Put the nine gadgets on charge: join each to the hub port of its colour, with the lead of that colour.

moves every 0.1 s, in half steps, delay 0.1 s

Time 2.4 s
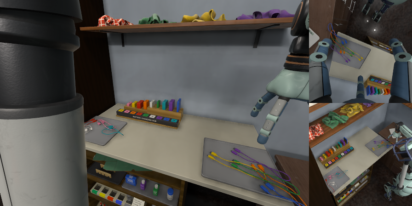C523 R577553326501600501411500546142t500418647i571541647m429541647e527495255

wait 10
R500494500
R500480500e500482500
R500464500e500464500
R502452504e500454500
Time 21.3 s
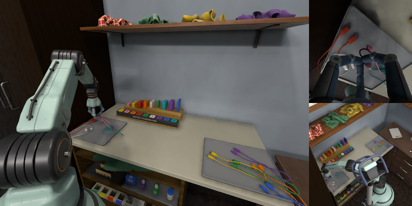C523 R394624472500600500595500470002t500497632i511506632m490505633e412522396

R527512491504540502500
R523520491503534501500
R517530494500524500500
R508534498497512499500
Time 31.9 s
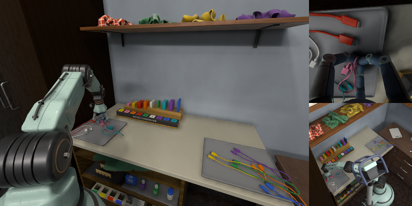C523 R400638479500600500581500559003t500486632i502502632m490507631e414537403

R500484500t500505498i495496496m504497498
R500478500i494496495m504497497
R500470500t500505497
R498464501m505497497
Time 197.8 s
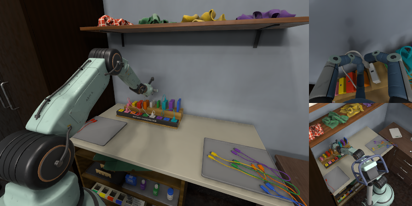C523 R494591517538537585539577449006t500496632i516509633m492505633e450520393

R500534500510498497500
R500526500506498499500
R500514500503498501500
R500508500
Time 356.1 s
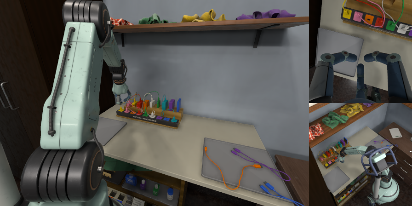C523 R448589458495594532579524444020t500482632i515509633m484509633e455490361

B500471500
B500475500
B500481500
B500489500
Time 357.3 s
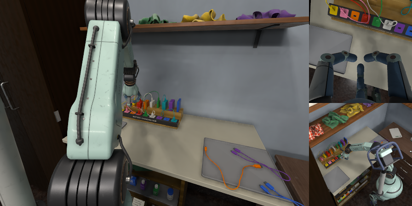C523 R463589452495594532579524444020t500482632i515509633m484509633e469490355

R520502490498496497500
R533504485495494496500
R545506478494490494500
R559508469493486492500
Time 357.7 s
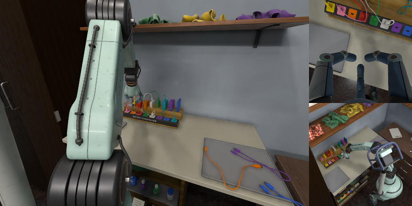C523 R467590450496595530581521446023t500481633i517510633m483510633e470490354

R573510463490484492500
R585514458488482491500
R593514453488482491500
R598514450489480493500
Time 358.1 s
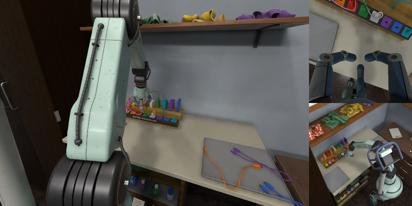C523 R482592442498597524588513455024t500480633i517510633m483510633e475489352

R598514450489480493500
R598516450487482494500
R598516450488482496500
R598514450488482496500
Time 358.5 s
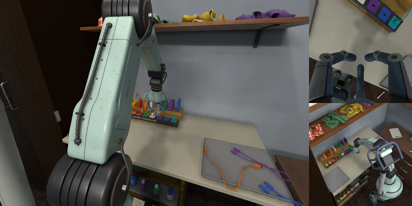C523 R504596430500599515594505468024t500480633i517510633m483510633e483489350

R600514449489482497500
R599516452490482499500
R598516450490480499500
R598514450493480500500
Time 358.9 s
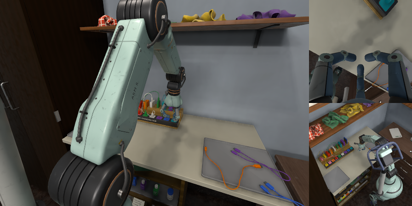C523 R526599419500600507598501481024t500480633i517510633m483510633e492491349

R600516449493482500500
R600516449493482500500
R598516450496482500500
R598516450497480502500
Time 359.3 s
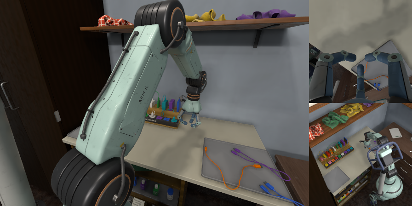C523 R548602407499600502600501496024t500480633i517510633m483510633e503494349

R598516450498480501500
R598516450498480501500
R598514450497478499500
R598516450499478498500
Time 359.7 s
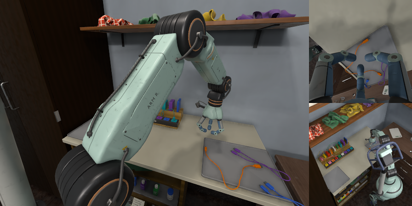C523 R570606396497600500599503511024t500480633i517510633m483510633e515500347

R600516449502478499500
R595518452502478499500
R591520454501480497500
R585526455501484497500
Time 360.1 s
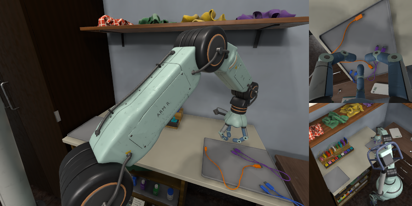C523 R591609385497600499596503528024t500480633i517510633m483510633e527509344

R580530459502488496500
R568530466502492496500
R555530471501494497500
R540528478
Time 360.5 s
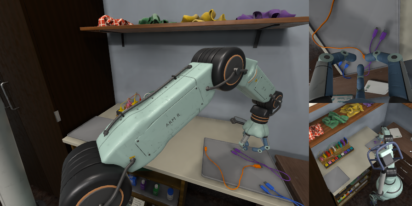C523 R609615376499600500593501537024t500480633i517510633m483510633e538519340

R528526485501500497500
R518520491501502497500
R511512495
R505506497
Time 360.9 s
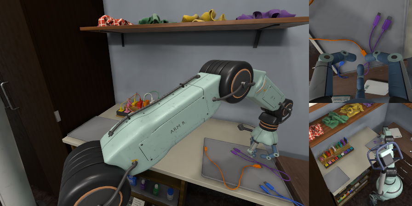C523 R616621372500600500593500538024t500480633i517510633m483510633e543526339

hold
hold
hold
R500516500t500498500i502501500m499501500
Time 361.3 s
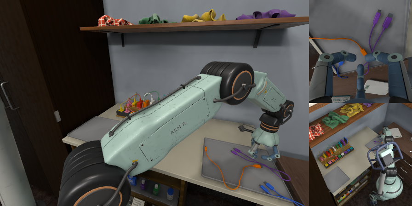C523 R616622372500600500593500537024t500480633i517510633m483510633e543526339

R502534499500498500500
R501552497498496501500
R500560496500496500500m499500500
R501552497500496500500
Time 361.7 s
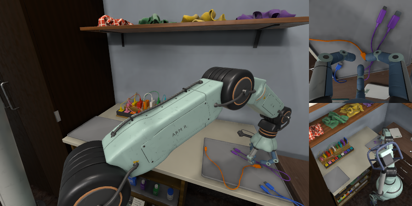C523 R617630371500600500592501539027t500479632i519511633m482511633e545530339

R501538497
R500524500
R500516500
R500506500
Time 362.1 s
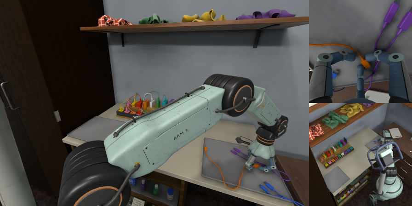C523 R617638371499600500591501540027t500478633i519511633m481511633e547535340

hold
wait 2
R500502500
R500506500
R500508500
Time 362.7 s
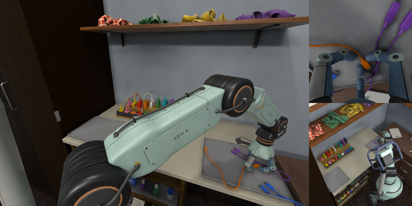C523 R617638371500600500591500540027t500478633i519511633m481511633e547536340

R500500500
hold
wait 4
Rt500505500i496498500m504498500
hold
